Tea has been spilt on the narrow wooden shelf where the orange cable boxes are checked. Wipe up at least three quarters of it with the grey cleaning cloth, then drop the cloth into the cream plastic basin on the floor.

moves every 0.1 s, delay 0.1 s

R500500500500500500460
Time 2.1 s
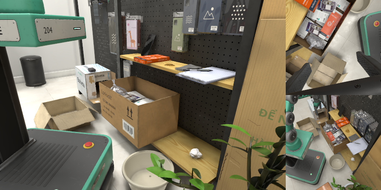C522 R440502527500600500484500401110e418392447

R506502497500499499460
R515505492500497498460
R529509485501494497500
R541513480501491495500
R549515476502490494460
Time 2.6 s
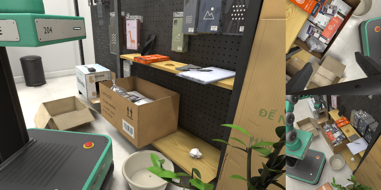C522 R447504523503600501489501401099e419392446

R550515476502490494460
R551516474501490494467
R551516475501489493500
R551516475501489493500
R551515475502489493500
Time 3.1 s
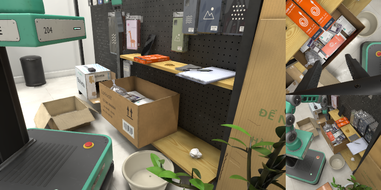C522 R471512511512599504507504400054e425391442

R550516476501490494500
R551516475501490493500
R551516476502490493500
R551516475502489493500
R550515476502490494500
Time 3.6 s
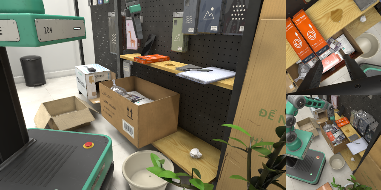C522 R496520500520597510524505403052e434394439

R551516475501490494500
R551515475501490493500
R550516476501489493500
R550515477502489493500
R551516476502490493500
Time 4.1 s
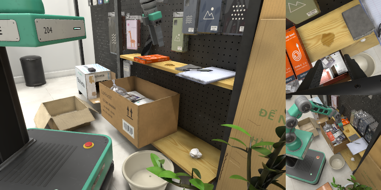C522 R520527488527595516542503409052e446399435

R550515475502490494500
R549515476502490494500
R545513478502490494500
R535511483501493495500
R521506490501495497500
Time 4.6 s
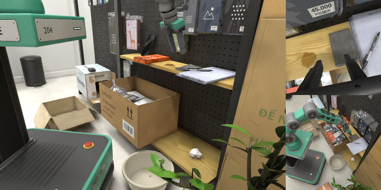C522 R543535477533591524556501417052e459408429

R510503496500498498500
hold
hold
hold
R506509501
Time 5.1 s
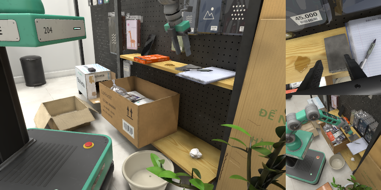C522 R547536475534591525559500419052e462411428

R513518503
R517525504
R518523504
R516522504
R515522503
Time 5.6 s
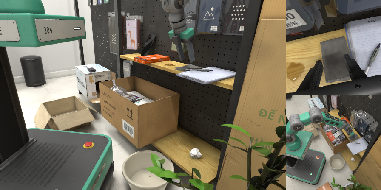C522 R553544476534591524559500419052e467419429

R511520503
R507517502
R503511501
R501506500500501500490
R499505499500501500490
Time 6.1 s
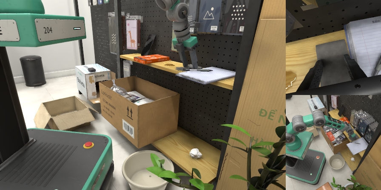C522 R557552477534591525559500419052e471428431

R499505500500500500490
hold
hold
R499505498499501500490
R499505498499501501490
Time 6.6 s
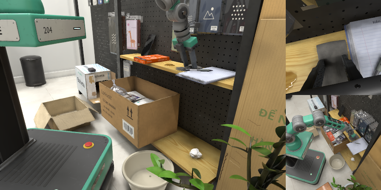C522 R557552478535590525559500419043e471429430

R499505499499500501490
R499505499500500501490
R498505498500500500500
R498505498499500500490
R498505498499500500490
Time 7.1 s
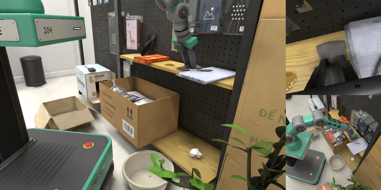C522 R557552478535590525558501419029e471429430

R498505499499500500490
R498505498499500501490
R498505499499500501491
R498505499500500501492
R498506498500500500494
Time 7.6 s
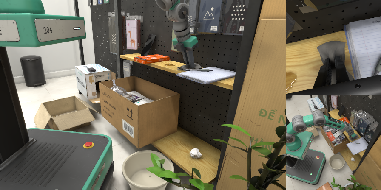C522 R557552478535590525558500419010e471429431

R498506498500500501495
R498506498499500501495
hold
hold
R497495500
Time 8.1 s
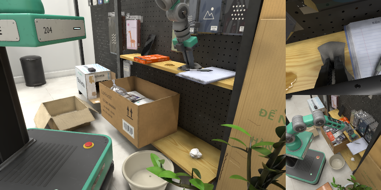C522 R557552478535590525558500419009e471429431

R494486503
R488484513
R482488524
R477495531
R476498533
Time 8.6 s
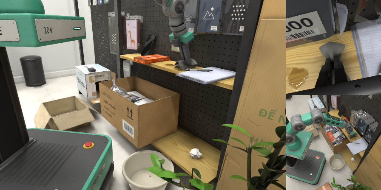C522 R552547484534591525558500419008e468424432

R483499522
hold
R499500501
hold
hold
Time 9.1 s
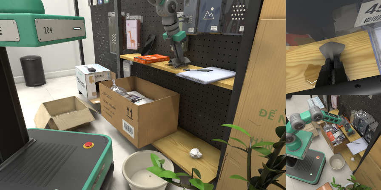C522 R547547491534591525558500419008e464423437

R497507504
R493514509
R490516513
R490511514
R490506514
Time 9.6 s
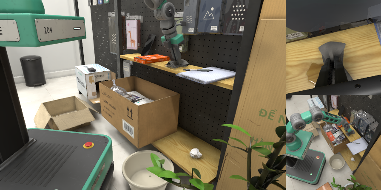C522 R545551494535591524558500419008e464426439

R488505516
R486504518
R485504518
R485504518
R485503519
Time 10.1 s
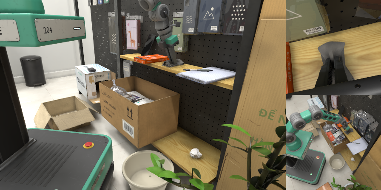C522 R539551502535590524558499419008e462426444

R485503519
R484503517
R484503510
R484503503
R489503493
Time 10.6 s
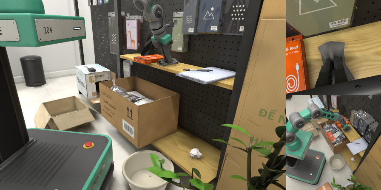C522 R533551509535590524558499419008e458426448

R497503486
R505503482
R510502480
R513502480
R514502479
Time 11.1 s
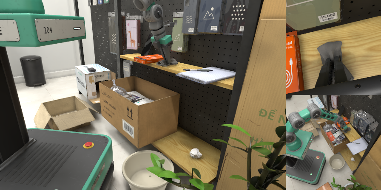C522 R533552503535590525559500419007e458424446

R514502479
R513502479
R512499479
R511495478
R509485476
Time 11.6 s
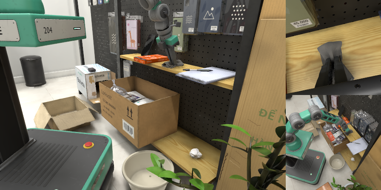C522 R539551494534591525558500419007e462424441

R506475474
R502470469
R500473467
R499483475
R499493489
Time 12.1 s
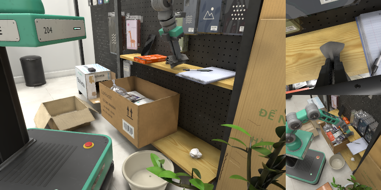C522 R541540480535590525558500419007e461414432

hold
hold
hold
hold
hold
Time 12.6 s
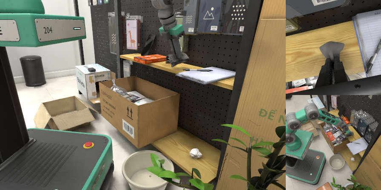C522 R541540479534591525558500419007e460412430

hold
hold
hold
hold
hold
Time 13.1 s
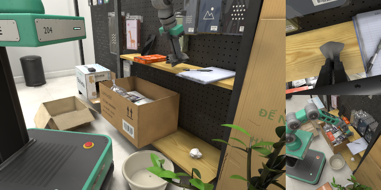C522 R541540479534591525558500419007e460412431

hold
R499500499
R493500492500501501500
R485500483499502501500
R475499472499503502500
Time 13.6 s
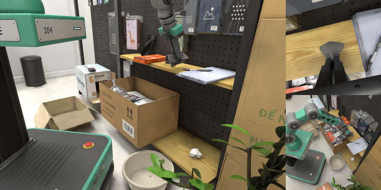C522 R540540478534591524558500418007e460411430

R467499464498503503500
R462500459498503505500
R462501459498503505500
R463505459497504505500
R465508461497504504500
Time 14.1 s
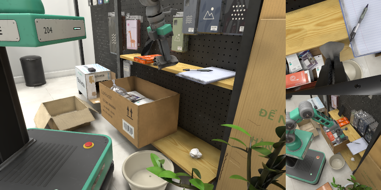C522 R524539460530593520554501416007e454402423

R468515465497504504500
R473520469498504504500
R478527473498504504500
R482532476498504504500
R485539481497503504500
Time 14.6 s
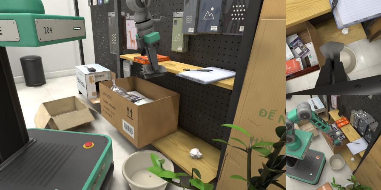C522 R510548445526596515548501412007e452400419

R489544485497503504500
R492547488498504503500
R495547490498504503500
R496548492498503502500
R496551493498503502500
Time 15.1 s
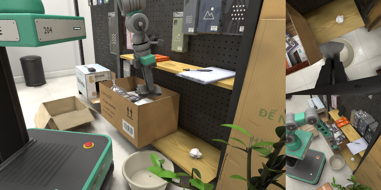C522 R506570438520597510543500410007e462414421

R496553494e522545505
R497556495e523549504
R499557497
R499560498
R500560499
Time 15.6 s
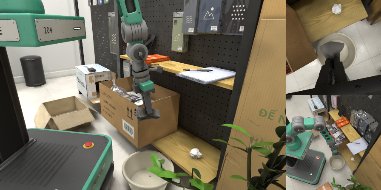C522 R504596436519598508541500409007e472436423

R499560499
R500557500501500500500
R500556500
R501555500
R500555500
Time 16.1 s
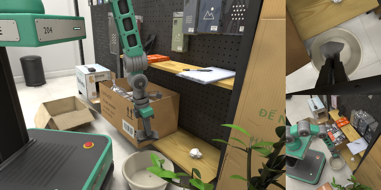C522 R504625436518598508541500409007e474464423

R500554500
R500553501500500499500
R501544501
R501533500
R502517500
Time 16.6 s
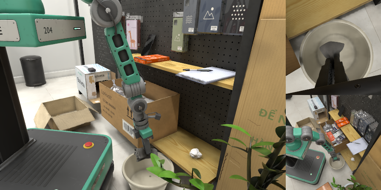C522 R504649436518598508541500409007e466491421

R501507500
hold
hold
hold
hold
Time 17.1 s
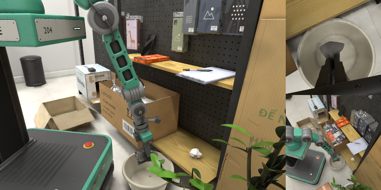C522 R504652436519598508541500409007e463497420

R500499500500500500540
R500499500500500500540
R500498500500500500540
R500496500500500500540
R499492500500500500540
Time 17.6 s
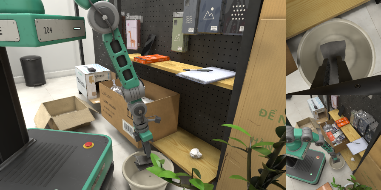C522 R504651436519598508541500409023e463496420

R499487500500500500540
R498477499500500500540
R497467498500500500535
R496455498
R495449498
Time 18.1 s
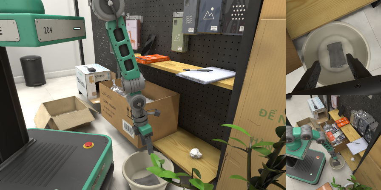C522 R503641435519598508541500409068e468486422

R495448498
R495453498
R496463498
R498475499
R498488499
